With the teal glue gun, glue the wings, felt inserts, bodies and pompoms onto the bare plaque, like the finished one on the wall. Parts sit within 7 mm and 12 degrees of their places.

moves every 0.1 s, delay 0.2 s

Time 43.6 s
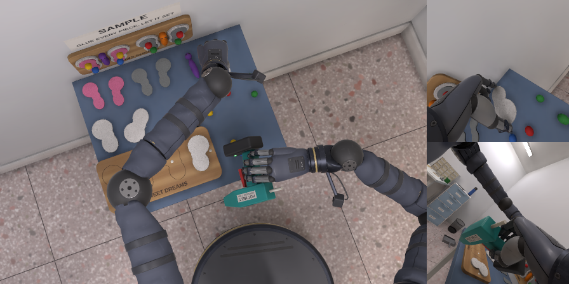C582 R526803277428570502432431477022t516526624i521564625m504563625r487562622l471561609e641817251 L505828349499600501492501400064t515506624i515399625m506456564r490458558l478459552e451767260

R495498503 L487501473500533500500e472508482
R495499503t498534487l501499500 L487500472500534500500e475510481
R496499503 L487500472499534499500
R496499503 L487501472499533499500
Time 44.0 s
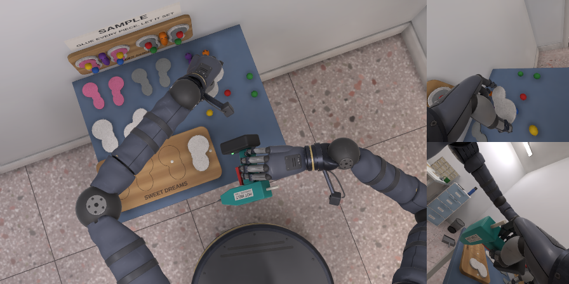C582 R524803278428570502432431477022t516526624i521564625m504563625r487562622l471560609e639817253 L499828338499600501445500416064t515506624i515399625m506456564r490458558l478459552e438769252

R495499504 L487501473499533499500
R495499504 L487500473499533500500
R496499503 L487501473500533500500
R496498503 L487501472500533500500e497504497
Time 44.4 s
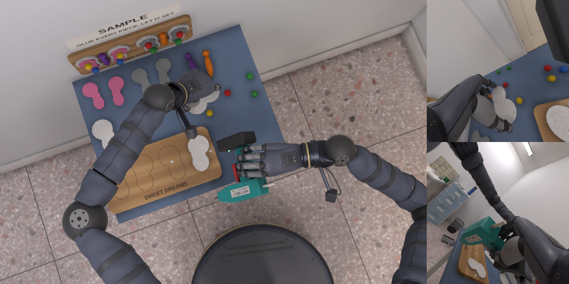C582 R522803280429570502432431477022t515526624i521564625m504563625r487562622l472561609e637817254 L494828327500600501415500448064t515506624i515399625m506456564r490458558l478459552e434773248

R495498503 L487500472499533500500e499501499
R495499503 L487500473499533500500e501502501
R496499503 L487501473499534500500e502501502
R496498503 L487501472499534500500
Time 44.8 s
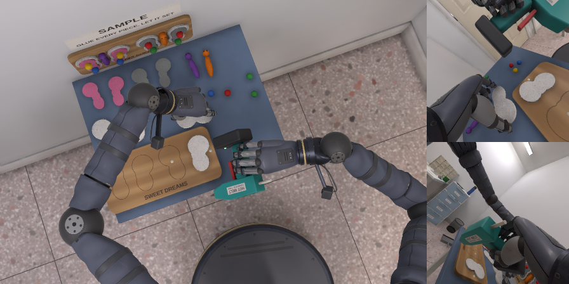C582 R519803281429570502432431477022t515526624i521564625m504563625r487562622l472561609e634817256 L488828314500600501400500501064t515506624i515399625m506455564r490458558l478459552e432776245

R496498503 L487500472499533501500
R495499503r501495498l499499500 L487500472499533501500e501495502
R495499503 L487501472498532501500e500493501
R496499503 L487504473499530501500e499498500
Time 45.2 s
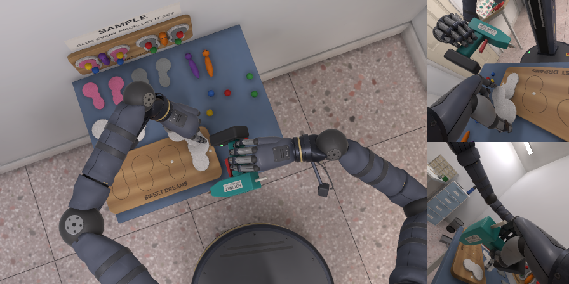C582 R517803283429570502432431477022t515526624i521564625m504563625r487562622l472561609e632817257 L482828302501600501413500549064t515506624i515399625m506455564r490458558l478459552e432775245

R496499503l500501500 L488509474499527501500e497501497
R495498503 L489515477499522500500
R495498503 L491518482499516500500
Rr501496499l500499500 L495512490499509501500
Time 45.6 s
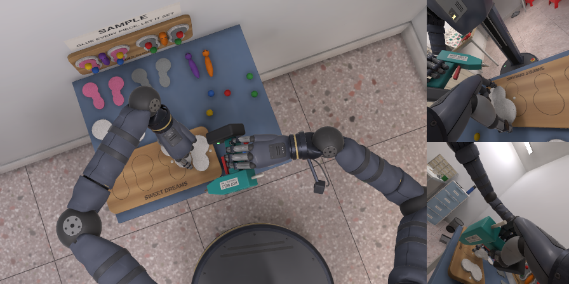C582 R515803284429570502432431477022t515526624i521564625m504563625r488562622l471561609e629817259 L477831290500600500441500581064t515506624i515399625m506455564r490458558l478459552e430775244

R500499501i499484494r501495498l501498500 L499504496
hold
hold
Rt500534486r500496499l500500499 L500505500500500500500
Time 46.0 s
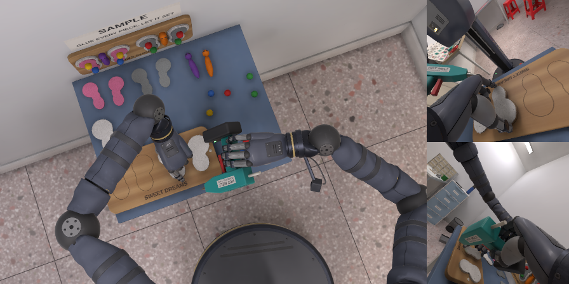C582 R514803285429570502432431477022t515526624i521564625m504563625r488562622l472561609e628817259 L475835287500600500451500587064t515506624i515399625m506455564r490458558l478459552e430777243

L500509500t501494501i500505501
L500508500t500498500i500502500
Lt500501500i500499500
L501501499t500501500i500497499
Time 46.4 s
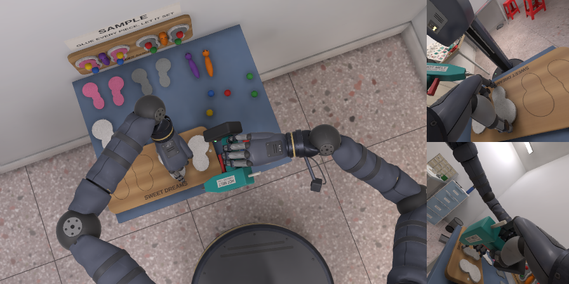C582 R514803285429570502432431477022t515526624i520564625m504563625r488562622l472561609e628817259 L475837287500600499451501587064t515506624i515399625m506455564r490458558l478459552e430778243

L500500500t500502500i500496499
L500493500t500502500
L500485500t500497501i500499500
L500482499t500497501i500503501m500501503r500500502l500501502
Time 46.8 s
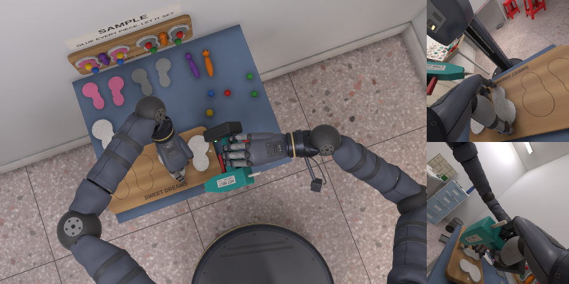C582 R514803285429570502432431477022t515527624i520564625m504563625r488562622l471561609e628817259 L475837287500600499451500587068t515510624i515398625m506455564r490458558l478459552e430778243

L500484499i500503501m500500506r500502503l500501504
L500490500m500501507r500501506
Lm500500506l500500503
Lm500500504r500500504
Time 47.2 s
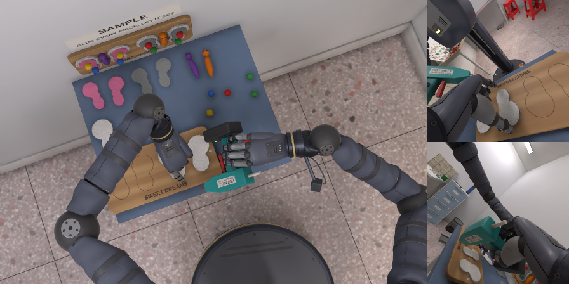C582 R514803285429570502432431477022t515527624i520564625m504563625r488562622l471561609e628817259 L475831287500600500451500587065t515508624i515399625m506456567r490459559l478459554e429776243

Lm500500503l500500502
Lt500497500i500502500r500500502l501501503
L494500501500494500500t500497501i500503501l501501502
L488500503501487500500t500498500i500501500e491496491
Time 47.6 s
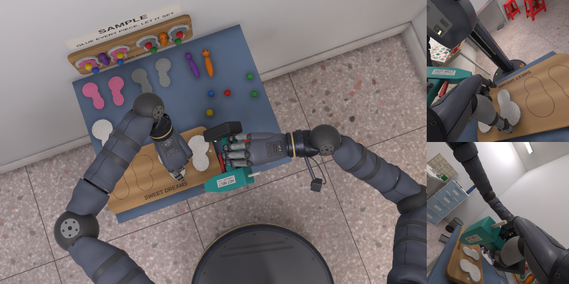C582 R514803285429570502432431477022t515527624i520564625m504563625r488562622l471561609e628817259 L475830287500600500451500587064t515507625i515399625m506456574r490460565l478460558e429775243

L484500504501481500500i500501500
Rt500534487r500495498l500499500 L484500504500476500500t500495501i500506501m500500498r500500499l500500499
L485500504500474500500t500497500i500499499m500500501r500500501l500501500
R498499501 L485500504500474499500i500500498m500500501
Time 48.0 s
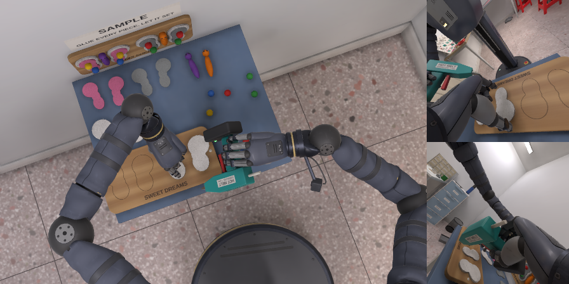C582 R514803285429570502432431477022t515527624i520564625m504563625r488562622l471561609e628817259 L470831288500600500433500575058t515504625i515405627m506457574r490460566l479460559e425775238

R485500506 L485500503500474499500t500495499i500501498m500500501r500500501
R471502512 L485500503500474500500
R462503515501501500500 L485501504500474500500t500494496i500504495e487495479
R459503517 L485501504500474500500t500497497i500503495
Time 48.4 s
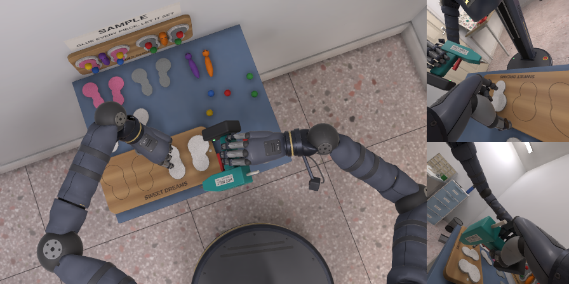C582 R510804287428570502432431477022t515527624i520564625m504563625r487562622l471561609e622817262 L463831290500600500410500543051t515499625i516409626m506457575r490460566l479461559e419775229

R460503517 L485500504501474500500t500496493i500504492
R460504515 L485501504501474500500t499497494i499504493
R460509512 L486503503500474500500t499497494i499504492
R461514509501501501500e464497501 L487506503500475500500t500494491i500504493
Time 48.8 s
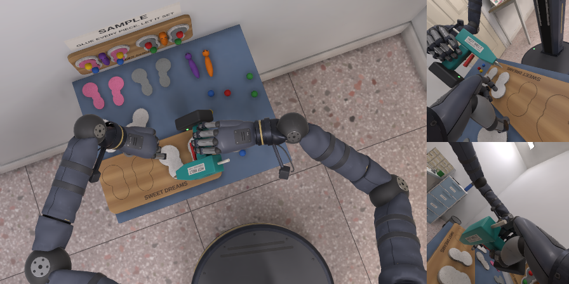C582 R492806295429570502431431477022t515527624i520564625m504563625r487562622l471561609e605816267 L457831292500600500400500504042t516493620i516415619m506457574r490460566l479461559e414774220

R467517504e471500497 L490509502500479500500t501494492i501504493
R476516499e478503495 L495510501500484500500t501495493i501504495
R488511498e489504496 L505501501t500498500i500502499r500500499
R497502499r501495498l499499500 L512490502501498500500t499497500i500504499m500500497r500500497l500499498
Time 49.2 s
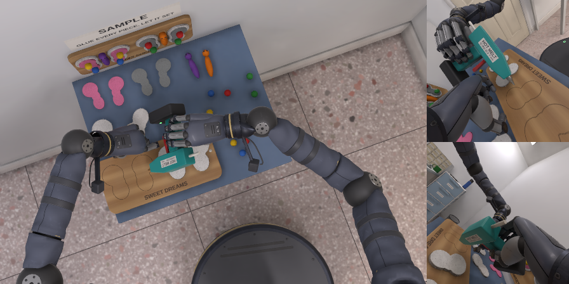C582 R477811298428570503432431477022t515527624i520564625m504563625r487562622l471561609e593815266 L452834293501600500404500473033t515487611i515420611m506457574r490460566l479461559e412773214

L512489503t500499499i500501499m500500499r499500500l500499500
L508492501t500496498i500501499m500500498r500500499l500499499
Rl500501500 L505495500t501500498i500496499m500500502r500500502l500500501
Li499494500r500500501
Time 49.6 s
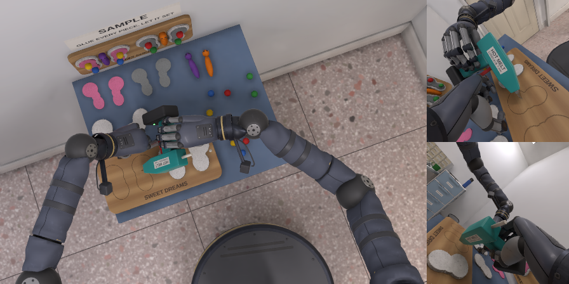C582 R474814298428570504432431478022t515526624i520564625m504563625r488561621l470560609e591816265 L454833294500600500406500465027t515483609i516426608m506457573r490460565l478461558e411773213

Li499493499
Rr500496499l502499500 Ll501500501
R501499499 L503498500i500494499
R512490501 L497500499
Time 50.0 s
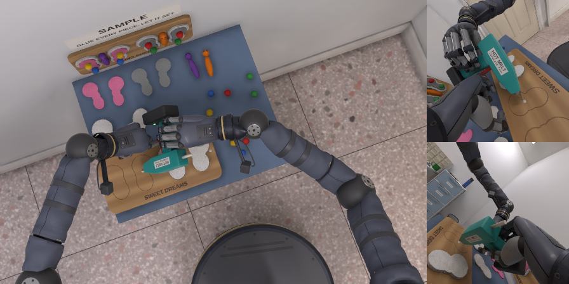C582 R474814298428569504432431478022t515526624i520564625m504563625r488562621l471561609e591816266 L454832294501600500406501465028t516483607i516424607m506457574r490460566l478461559e411773213

R525480502 L491503499500499501500
R536478501 L492502502500494501500i500498500
R542480500 L497501506500488500500i500503501
R545486498 L500500508500481500500
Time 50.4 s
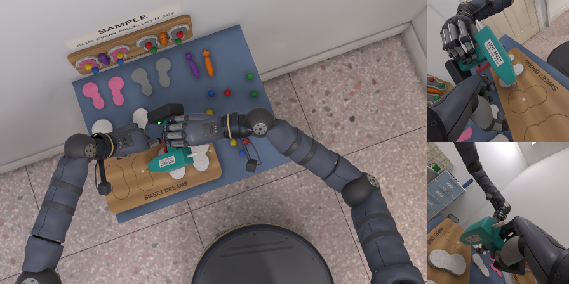C582 R481809298428570504432431477022t515526624i520564625m504563625r487562622l472561609e599815267 L452833294500600500407500463031t516484607i516418607m506457574r490460566l479461560e411773212

R545490496e539499496 L500500509500475500500
R543493495500499499500 L500499509500471500500
R538495495r501495498l499499500 L500499509500468500500
R523497497 L500499509500467501500
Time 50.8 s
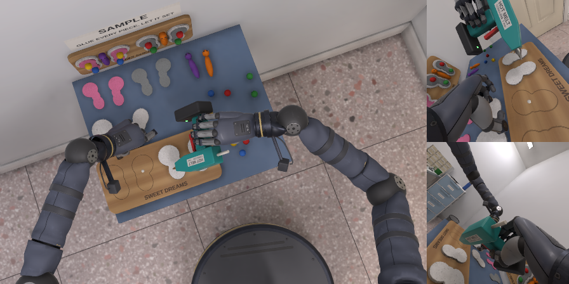C582 R500804297428570504431431477022t515526624i520564625m504563625r487562622l472561609e616815265 L452833298500600500423500436029t516484607i516422608m506457574r490460566l479461560e410772209

R508498499 L500499510501467500500e499493499
L500500509500467500500
L499500509500466500500
L500501509500466500500
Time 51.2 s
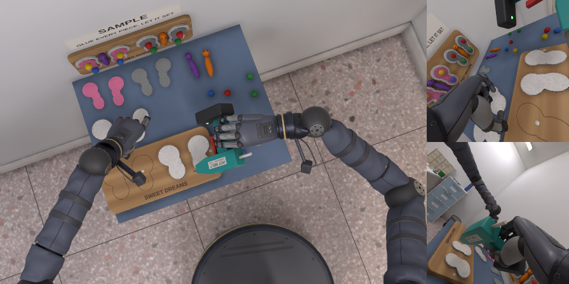C582 R509803296429570503431431477022t515526624i520564625m504563625r488562621l471560609e620815264 L452833302500600500456500410029t516484607i516422608m506457574r490460566l479461560e410770208

L500501509501466500500
L500502510500466500500
L499502510500466500500
L500503509500466500500
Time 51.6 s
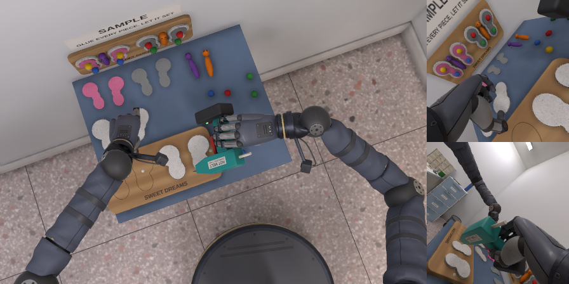C582 R508803297429570503431431477022t515526624i520564625m504563625r488562621l471560609e620815264 L451834305500600500505500400029t516484607i516422608m506457574r490460566l479461560e411771213

L500504508500466501500e514504529
L500505508500467501500
R501499499 L500505508500467500500
L500506506500469500500
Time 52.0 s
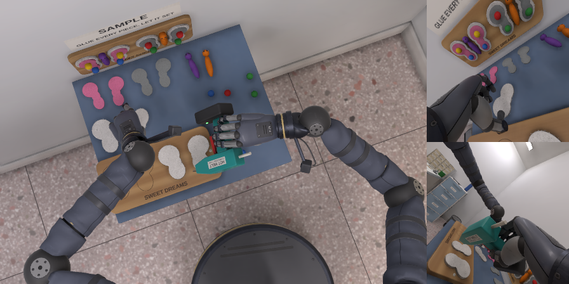C582 R508803297429570503431431477022t515526624i520564625m504563625r488562621l471560609e620815264 L451836310500600500558500419029t516484607i516422608m506457574r490460566l479461560e418774227

L501507505500473500500
L500508504500479500500
L500507504500484501500
L500504502500491501500
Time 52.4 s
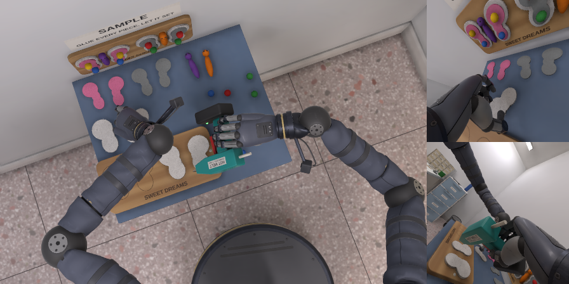C582 R508803296429570503431431477022t515526624i520564625m504563625r488562621l471560609e620815264 L451839313500600500587500451029t516484607i516422608m506457574r490460566l479461560e425779237

hold
hold
hold
hold
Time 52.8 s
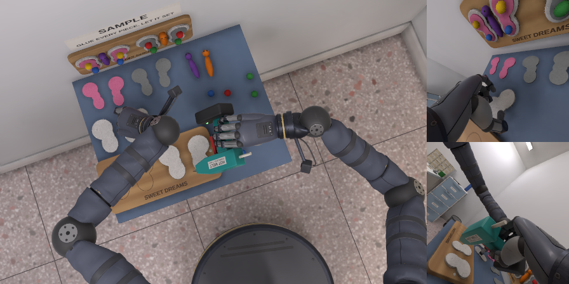C582 R508803296429570503431431477022t515526624i520564625m504563625r488562621l471560609e620815264 L451840314499600500592501461029t516484607i516422608m506457574r490460566l479461560e427780239

L500507500e501500501
L500513500500500499500t500495499i500504500e501501501
L500511500t500494499i500505500e501502501
Li500505500e501502501
L501500500i501505500
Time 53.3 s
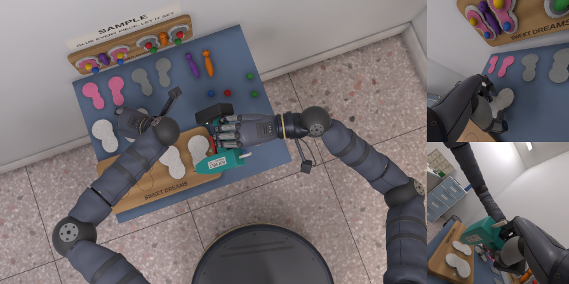C582 R509803296429570503431431477022t515526624i520564625m504563625r488562621l471560609e620815264 L451844314500600500592500461026t516481607i516424608m506457574r490460566l479461560e427780240

Li501505500
Lt500503500i500501500
Lt500500499i500502499m500500499r500500499l500500499
L500499499t500498499i500502498m500500497r500500497l500500497
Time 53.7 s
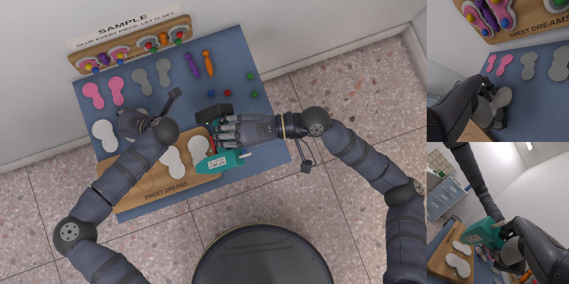C582 R509803296429570503431431477022t515526624i520564625m504563625r488562621l471560609e620815264 L451844314500600500592500461021t516479607i517429608m506457574r490460566l479461560e427780240

L500493499t501496499i501504498
L500486499500501500500i501504499m500500497r500500497
Ri500484495r500496499 L500483499500506500500t500498500i500503500m500500497r500500497l500500498
L500484497500513500500t500499500m500500497l500500498
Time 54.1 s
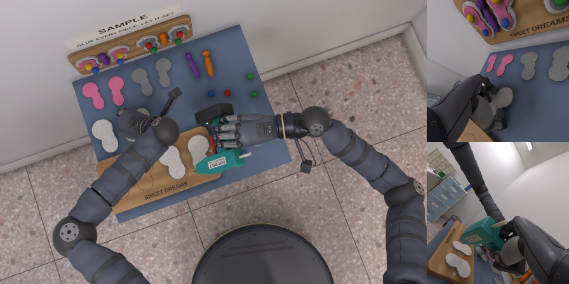C582 R508803297429570503431431477022t515526624i520564625m504563625r488562621l471560609e620815264 L451842314500600500592500461021t516479606i517429607m506456572r490460564l479461557e427779239

L500485494500520500500m500500497r500499498l500499498
L501486491500525500500
L501489488500528500500
L502491486500531500500e481490470
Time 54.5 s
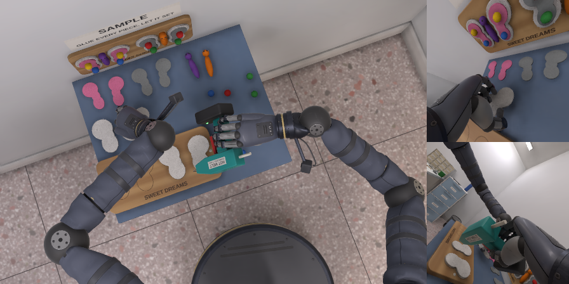C582 R509803297429570503431431477022t515526624i521564625m504563625r487562622l471561609e620815264 L451836312500600500581500441020t516478607i517429608m506456568r490460561l478460555e421776232

L502494485500532500500e482490468
L502497484500532500500e483492466
L502499483500532499500
L501500483500532499500
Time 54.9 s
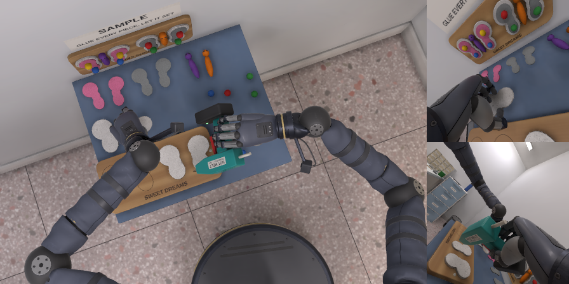C582 R508803296429570503431431477022t515526624i521564625m504563625r487562622l471561609e620815264 L452833307499600500551500414020t516478607i517429608m506456568r490459561l478459554e415773222

L501500483500532500500
L502500483500533500500
L502499484500533500500
L501499484500532499500
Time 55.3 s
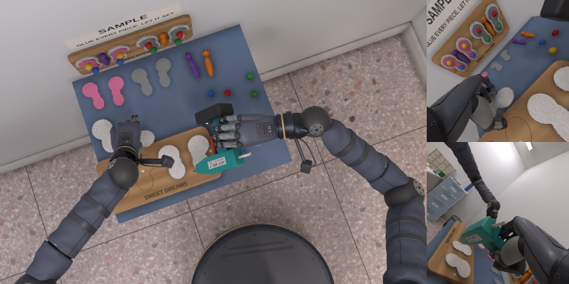C582 R508803296429570503431431477022t515526624i521564625m504563625r487562622l471561609e620815264 L453833299500600500499500400020t516478607i517429608m506456568r490459561l478459554e409770206

L501500484500532499500
L502500484500533500500t500498499
L503500483500533500500r500499499
L502501483500533500500
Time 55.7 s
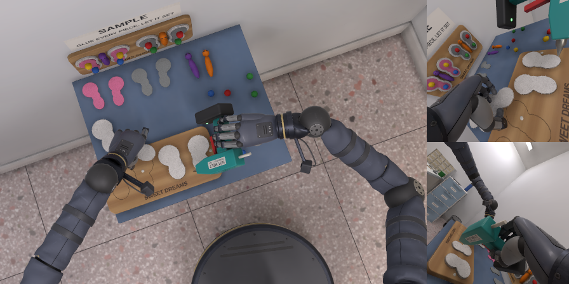C582 R508803296429570503431431477022t515526624i521564625m504563625r487562622l471561609e620815264 L453833292500600500452500412020t516478607i517429608m506456568r490459561l478459554e408769201

L502502484500533500500i501504499m500500499
L502504484500533500500t500498499i501504498r500500499l500500499e501500507
L502506485500530500500
L502507486500527500500m500499499r500500499
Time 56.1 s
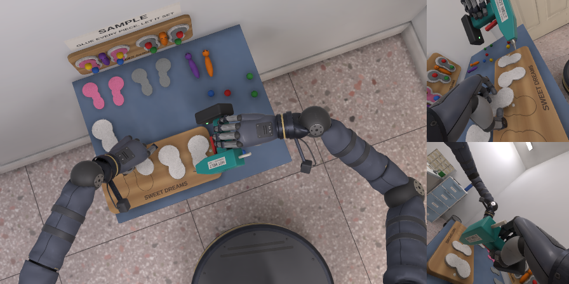C582 R508803296429570503431431477022t515526624i521564625m504563625r487562622l471561609e620815264 L454833285500600500416500445020t516478607i517429608m506456567r490458560l478459554e408770201

L502510488500522500500
L501511490500517500500t499499499i500503499
L501507494500509500500m500500501
Lr500500501l501500501
